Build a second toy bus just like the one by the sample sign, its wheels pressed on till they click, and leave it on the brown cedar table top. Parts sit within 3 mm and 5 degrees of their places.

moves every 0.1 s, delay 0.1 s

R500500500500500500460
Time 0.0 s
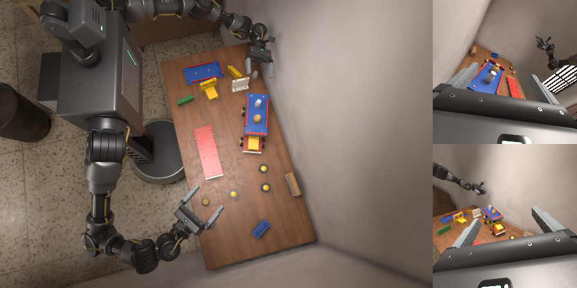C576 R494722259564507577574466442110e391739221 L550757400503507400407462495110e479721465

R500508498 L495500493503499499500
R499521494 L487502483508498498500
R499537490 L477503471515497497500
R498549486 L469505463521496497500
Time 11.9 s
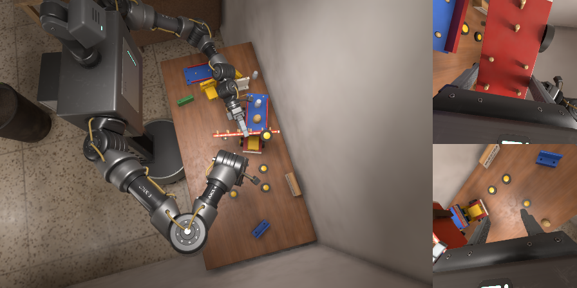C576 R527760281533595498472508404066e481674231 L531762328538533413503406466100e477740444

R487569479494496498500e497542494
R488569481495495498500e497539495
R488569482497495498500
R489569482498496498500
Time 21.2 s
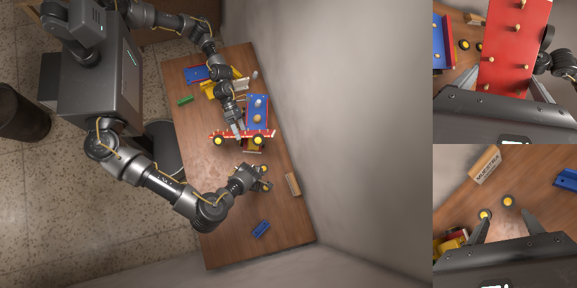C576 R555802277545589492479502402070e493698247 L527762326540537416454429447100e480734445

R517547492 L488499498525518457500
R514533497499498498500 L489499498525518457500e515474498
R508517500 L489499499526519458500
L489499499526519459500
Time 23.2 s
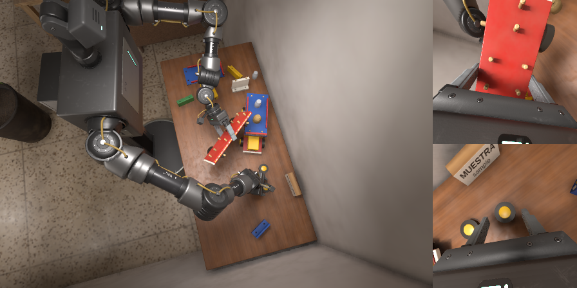C576 R563820274548588492482500402070e494713256 L513761324548550428457585530100e495700433

R509517499
R505509499 L499499500
hold
R500500500
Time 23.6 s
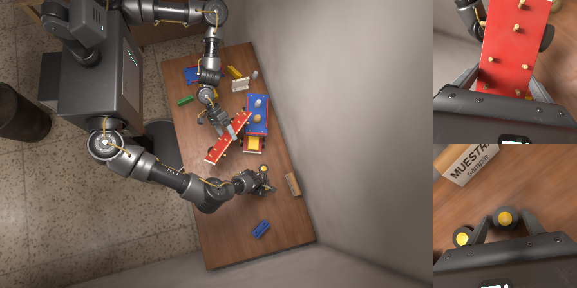C576 R566824274548587492482500402070e494717260 L513761324548550428457585530100e495700433

R499500500500500500460
R500501500500500500460
R500500500500500500460
R500500500500500500460
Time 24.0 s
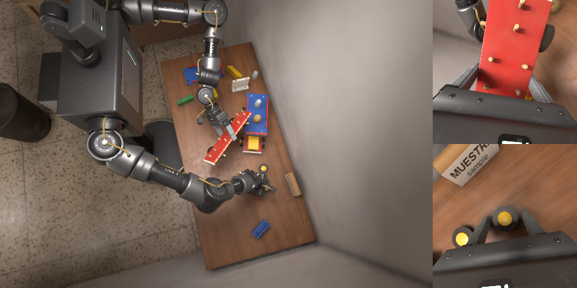C576 R566825274548587492482500402053e494717260 L513761324548550428457585530100e495700433

R500499500500500500460
R500499500500500500490
R500500500500500500490
R500500500500500500490
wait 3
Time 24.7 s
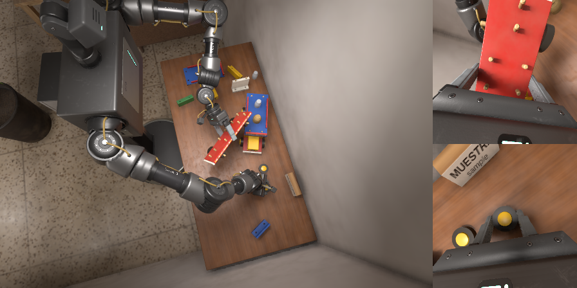C576 R566825274548587492483500402050e494718260 L513761324548550428457585530100e495700433

hold
R499485501
R498469504
R496449509e505459481
R493439514500500502500
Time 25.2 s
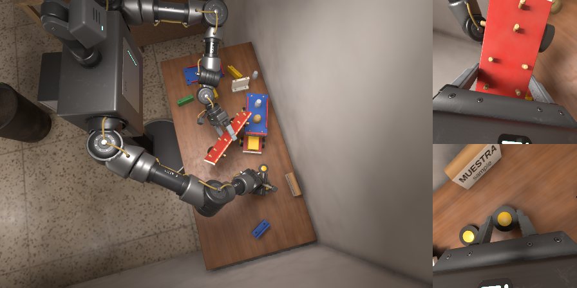C576 R565815275548587492482500402050e495709255 L513761324548550428457585530100e495700433

R492431517501500503500
R492429520501499504500
R492428520502498505500
R491429521504498506500e500451494
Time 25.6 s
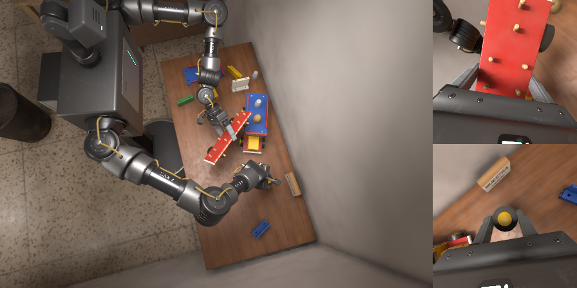C576 R562788282545589494484501401050e495691250 L513761324548550428457585530100e495700433

R490428522505498507500
R488430524506497508500
R487432528507497510500
R485434533509496511500
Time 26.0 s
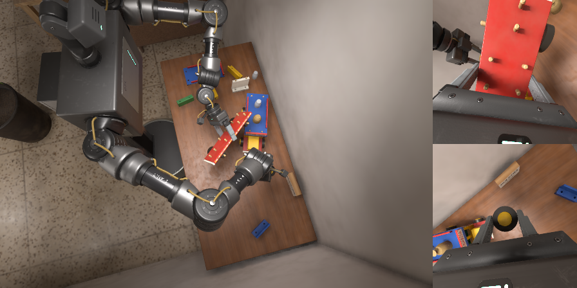C576 R558762291536593502487508401050e494674248 L513761324548550428457585530100e495700433

R481442544510496512500e500465512
R477452553511495513500
R473467563511495513500
R470478569511495513500
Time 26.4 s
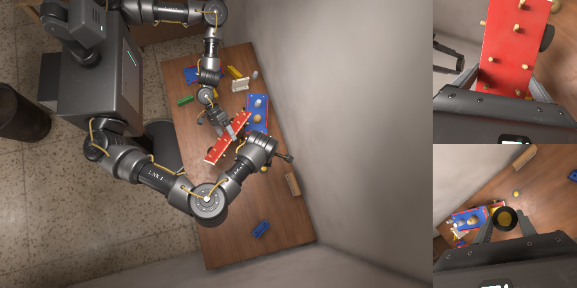C576 R550743310521596517490519402050e495663254 L513761324548550428457585530100e495700433

R469492569510495512500
R470501564509496511500
R475511548507497507500e510510519
R482515529
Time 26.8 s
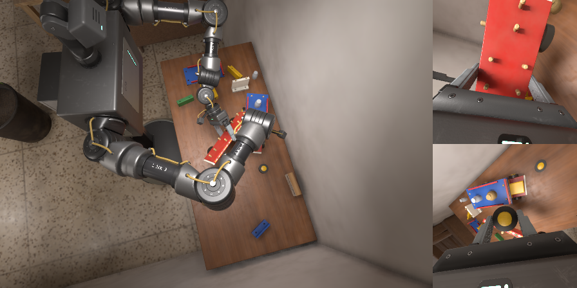C576 R539742334507596528492529405050e500665264 L513761324548550428457585530100e495700433

R489512513502499501500
R495506504
hold
hold
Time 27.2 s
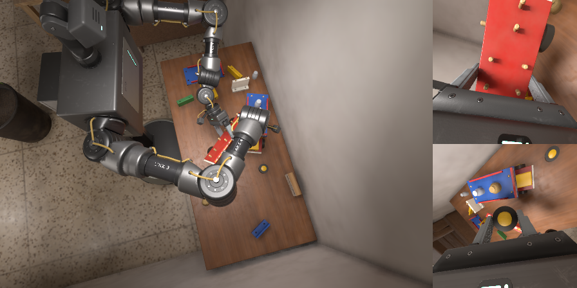C576 R536745337506595530493531405050e500667264 L513761324548550428457585530100e495700433

hold
R498502501
R496505502
R495508503
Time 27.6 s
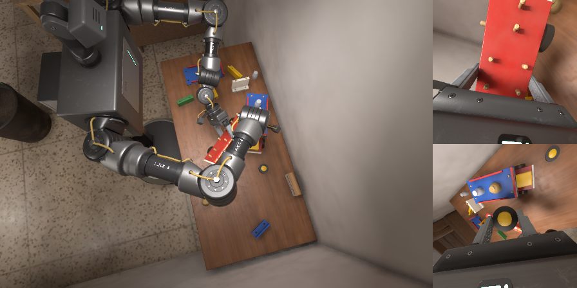C576 R535746337506595530493530405050e501668264 L513761324548550428457585530100e495700433

R494509503
R494510504
R494510504
R494511504
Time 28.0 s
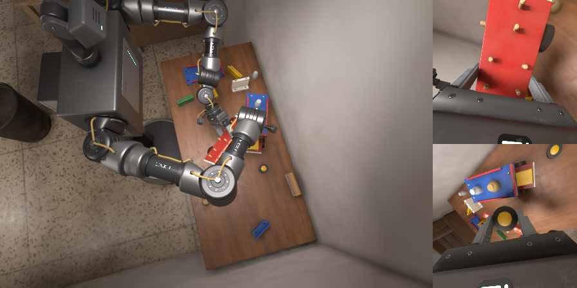C576 R534750339506595530493530405050e501670265 L513762324548550428456585530100e495700433

R494510504
R496505502
R500498500
R502494498
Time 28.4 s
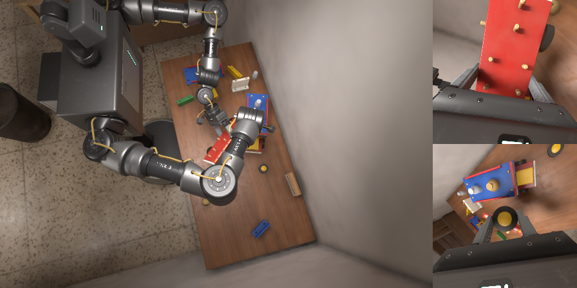C576 R533751339506595530493530405050e501671265 L512762324548551428455584530100e495701433

R503493498
R502494498
hold
hold
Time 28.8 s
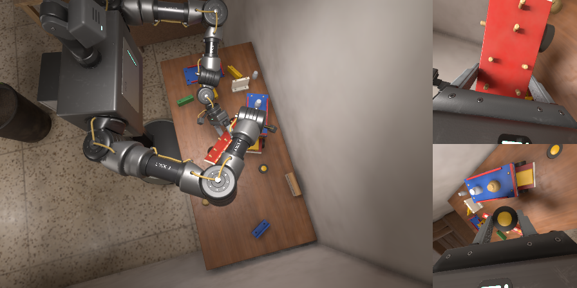C576 R534749338506595530493531405050e501670265 L513761324548550428457585531100e495700433

hold
R500500500
hold
R500499500
hold
R500498500500500500516
hold
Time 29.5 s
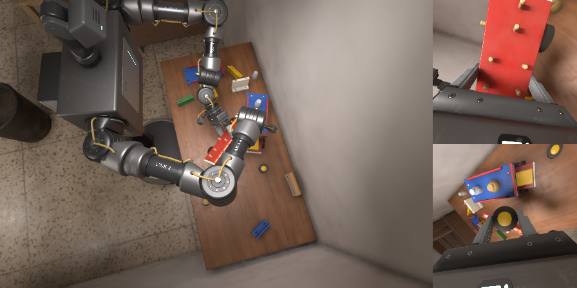C576 R534750338506595530493531405050e501670265 L513761324548550428457585531100e495700433

R500497500
hold
hold
R499500500
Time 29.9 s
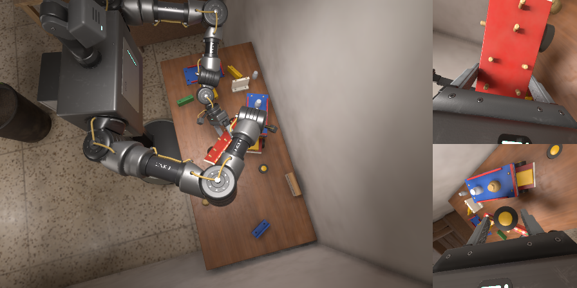C576 R534749338506595530493531405066e501670265 L513761324548550428457585530100e495700433

R499499499
R498490496
R498477493 L500499501
R498459487 L502499511
R498446481 L505498525
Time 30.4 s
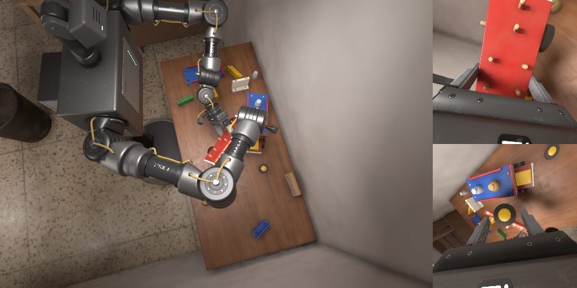C576 R534739334506595530493531405066e499665262 L514761326548550428457585530100e495700434

R505447469497500498500 L510495544500498499500
R515460459495500495500 L513492558500496500500
R525488452492501492500 L517487568500491500500
R529517451490501490500e493501485 L519484571501486500500e486480553
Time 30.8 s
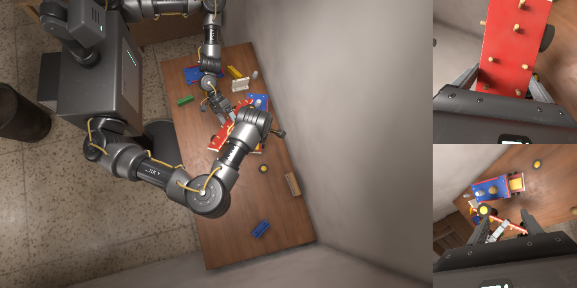C576 R539726321512596525494526404066e493656255 L518759345552550431455585528100e492696452

R527544458489501488500e500516490 L520481570501481500500e485478548
R521559468489500487500e504526493 L520480569500479500500e482476544
R514568477489499487500e508535497 L519479569500479500500e480479542
R510569484490499488500e509537501 L518479566500481499500e478478539
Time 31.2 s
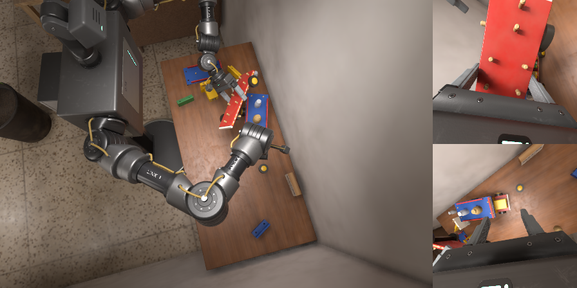C576 R548746308527596512497513401066e494664252 L525752372568551447449585516100e485688470

R508571488491498488500 L515482557500485499500
R508571490493498489504 L511486543499490499500
R507572491494497490500 L506492523500494499500
R507572490496497491500 L503496509
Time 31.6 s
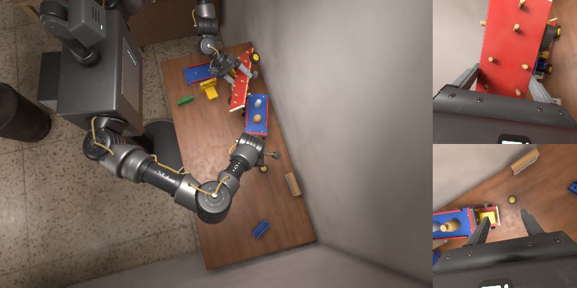C576 R551772303539592503501503400070e497680253 L529746390575550457448585508100e478683481

R507571491497496493500e501547504
R508571491499496494500e499547506 L500499499500500500500
R509569494500496495500e499545510
R510565495500497496500
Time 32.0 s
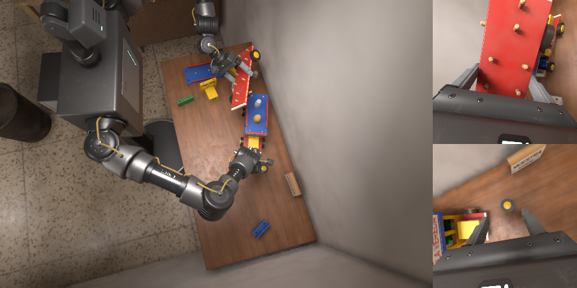C576 R555799300546589502506500400070e498698256 L530746389576550458448585508100e478683481

R511553498500498497500
R511539500501499498500
R508522501
hold
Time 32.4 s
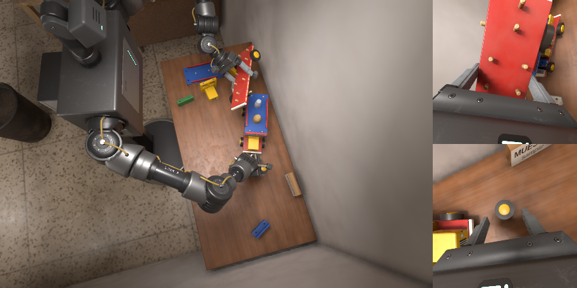C576 R559816299548588503508500400070e497710261 L530746390576550458448585508100e478683481

R500502501
hold
hold
R506509501500499500500
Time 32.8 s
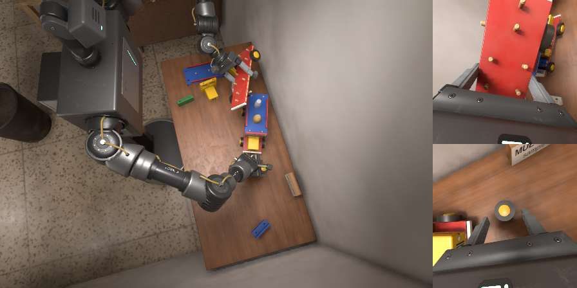C576 R559816299548588504508500400070e497711261 L530746390576550458448585508100e478683481

R511517501
R512521502
R509517501
R505510501500500499500
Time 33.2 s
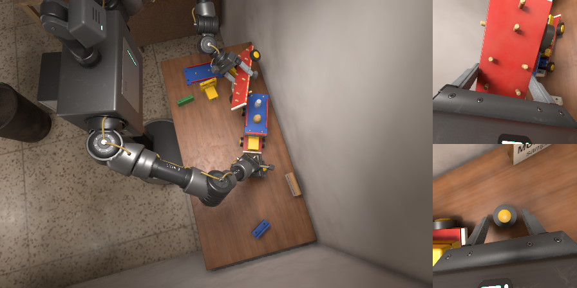C576 R563824300548588504508500400070e497717267 L530746390576550458448585508100e478683481

hold
hold
R499499500500500500460
R500500500500500500460
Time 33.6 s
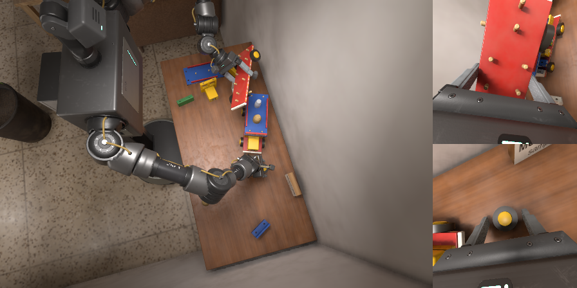C576 R564824300549587504509500400070e497718268 L530746389576550458448585508100e478683481

R501501500500500500460
R500501500500500500460
R499500500500500500460
R499500500500500500490
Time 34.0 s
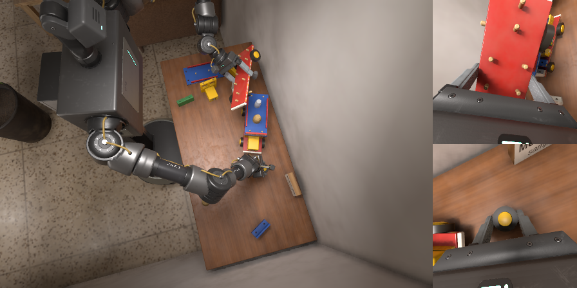C576 R564824300548587504509500400051e497718268 L530746390576550458448585508100e478683481

R500500500500500500490
R500500500500500500490
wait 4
R499485501
R499469504
R498447508
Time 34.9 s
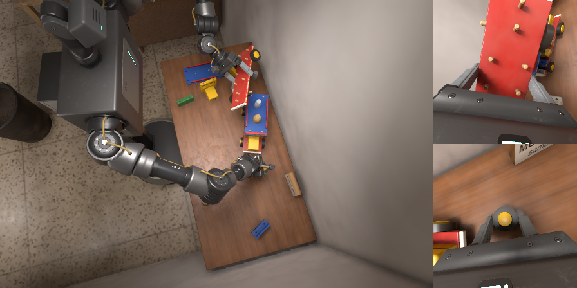C576 R564819300549587504509500400051e498714266 L530746390576550458448585508100e478683481

R496437513499499501500e508454487
R495428517498498502500e509446492
R495425518498497503500
R494426518499497504500
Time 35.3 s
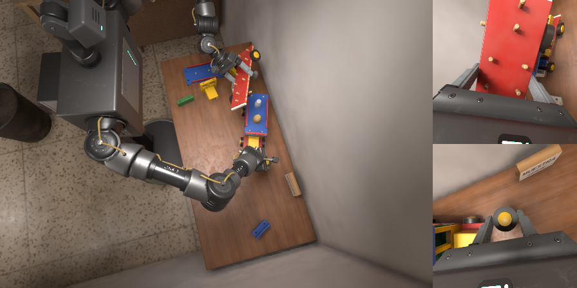C576 R562794306547588504511498401051e500695261 L530746390576550458448585508100e478683481

R494426519499497505500
R493427519500497507500
R493426520501496508500e501449509
R492427521502496510500e499450511
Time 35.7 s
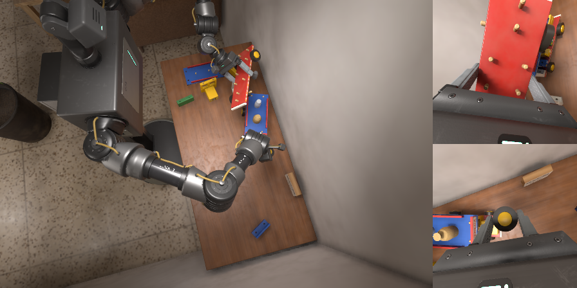C576 R559766313541591506516500401051e501677262 L530746389576550458448585508100e478683481

R491427524502495511500e498452515
R489429530503495512500e498455521
R488432536504494513500
R484443547505494515500
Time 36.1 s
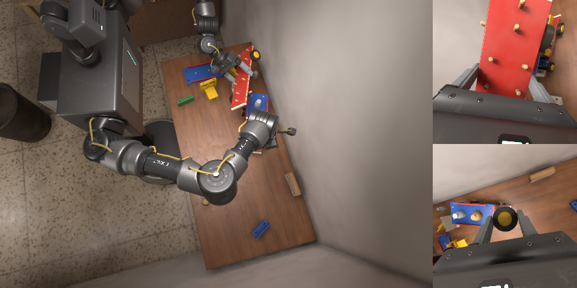C576 R556739323526596512522506403051e500660269 L530746390576550458448585508100e478683481

R481454558506494515500
R478470567506494515500
R477481572506494515500e503487560
R476492573506494514500e501492561
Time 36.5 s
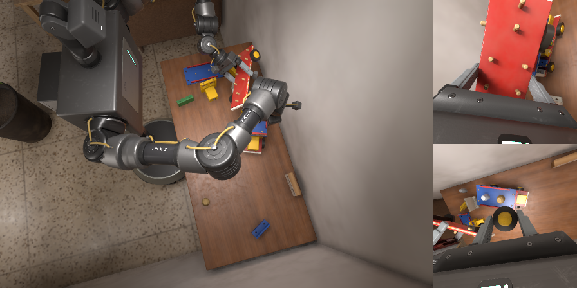C576 R548726347506598521527518406051e502652288 L530746390576550458448585508100e478683481

R476499567505495512500
R478510548504496507500
R481516527503498504500
R489513509
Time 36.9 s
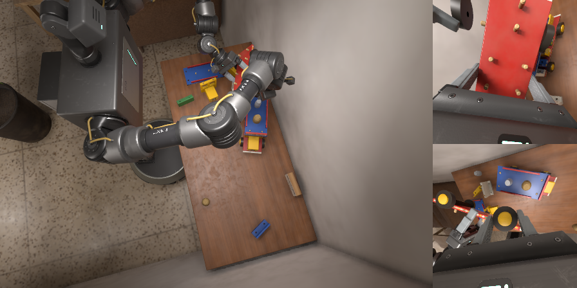C576 R539728368493597525530526408051e502654303 L530746390576550458448585508100e478683481

hold
R499500499
hold
hold
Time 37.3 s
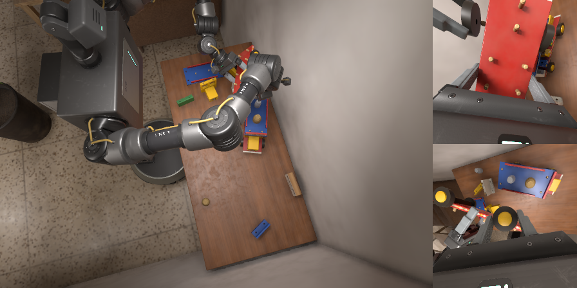C576 R538730368493596526529527408051e502655302 L530746389576550458448585508100e478683481

hold
R498502500
R497505499
R495508500
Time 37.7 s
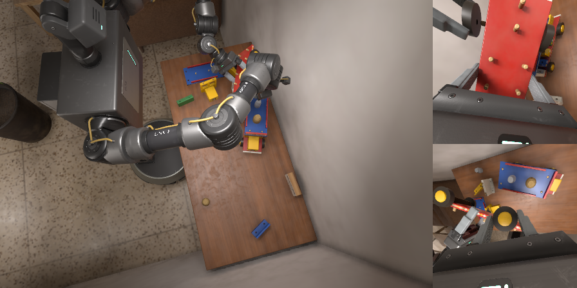C576 R538731368493596526529527408051e503656302 L530746390576550458448585508100e478683481

R494509501
R492510502
R492511502
R492511501
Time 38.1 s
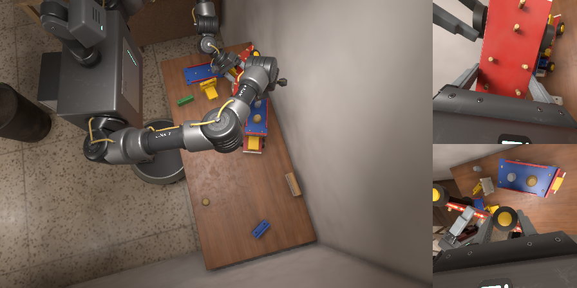C576 R535735369493596526529527408051e503658301 L530747390576550458448585508100e478683481

R493510501
R496504500
R500497500
R503494500
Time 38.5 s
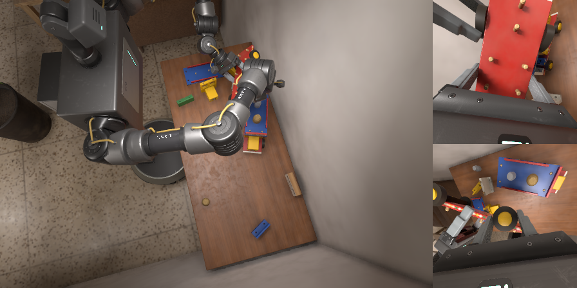C576 R535735368493596526529527408051e504659300 L529747390575551458448585509100e478682481

R503493501
R502495501
R501496500500500500500
hold
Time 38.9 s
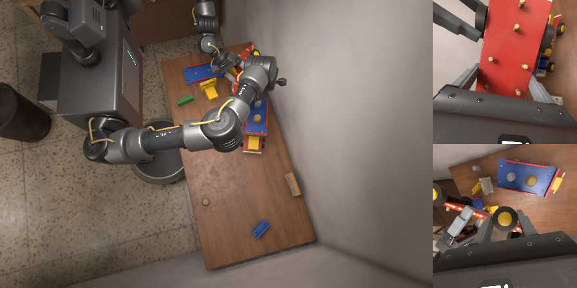C576 R536734369493597525530526408051e503658302 L530746390576550458448585507100e478683481

hold
hold
R499500500500500500500
hold
hold
